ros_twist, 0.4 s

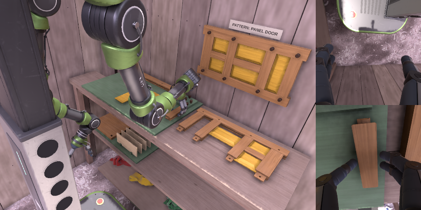R 562 -87 887, 0 -3 -100, 0 -100 3, 43, tips 0 -31 145, 12 30 147, -12 30 147. L 110 221 619, -17 0 -98, -98 0 17, 126, tips 0 75 145, 12 -74 147, -12 -74 147. Base. Camera -263 -681 1574, 63 56 -54, 69 -73 5

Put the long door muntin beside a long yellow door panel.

right_twist: {linear: {x: -0.001, y: 0.000, z: -0.007}, angular: {x: 0.00, y: 0.00, z: 0.00}}
right_gripper: {position: 0.044}
right_thumb: {thumb_x: 0.000, thumb_y: 0.000, thumb_z: 0.000}
right_index: {index_x: 0.000, index_y: 0.000, index_z: 0.000}
right_middle: {middle_x: 0.000, middle_y: 0.000, middle_z: 0.000}
left_twist: {linear: {x: 0.000, y: 0.000, z: 0.000}, angular: {x: 0.00, y: 0.00, z: 0.00}}
left_gripper: {position: 0.126}
left_thumb: {thumb_x: 0.000, thumb_y: 0.000, thumb_z: 0.000}
left_index: {index_x: 0.000, index_y: 0.000, index_z: 0.000}
left_middle: {middle_x: 0.000, middle_y: 0.000, middle_z: 0.000}
cmd_vel: {linear: {x: 0.000, y: 0.000}, angular: {z: 0.000}}
